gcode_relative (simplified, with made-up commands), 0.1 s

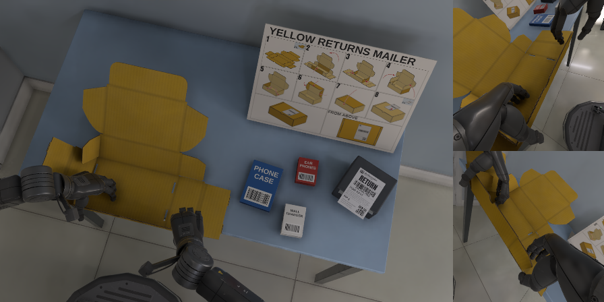R 364 -179 825, 3 2 -100, 90 44 3, 36, tips 15 21 124, 21 73 126, 4 72 125, -12 73 121, -27 75 109. L 379 62 811, -31 -4 -95, -79 57 23, 82, tips 16 1 125, 21 -94 126, 4 -99 125, -13 -93 122, -27 -90 109. Base. Camera 189 -330 2082, 31 7 -95, 24 -97 1

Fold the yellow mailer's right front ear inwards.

T1 G91 G1 X10.6 Y2.7 Z1.1 A0.0 B0.0 C-0.6 S35.8
T2 G91 G1 X0.5 Y0.4 Z-0.3 A0.0 B0.0 C0.0 S82.9
